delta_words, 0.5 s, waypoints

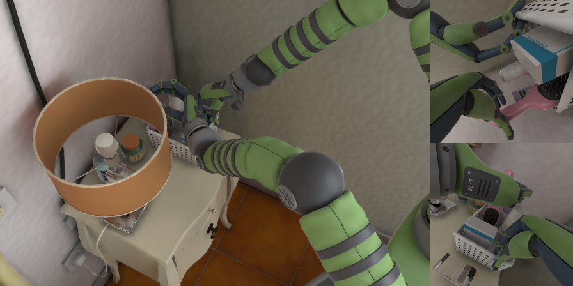R -13 1072 757, -5 99 -9, -91 -1 41, 5, tips 14 29 146, 24 49 144, 6 49 144. L -173 970 748, -92 10 39, -38 6 -92, 47, tips 15 -10 146, 23 -72 143, 6 -72 144. Camera 1161, -1 84 54, 100 1 0

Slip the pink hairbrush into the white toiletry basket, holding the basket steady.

R down 1 near 1 tipaway 0 close 5t501508500i498493497m500499499 L right 39 up 16 near 20 open 1t500500500i500500500m500500501
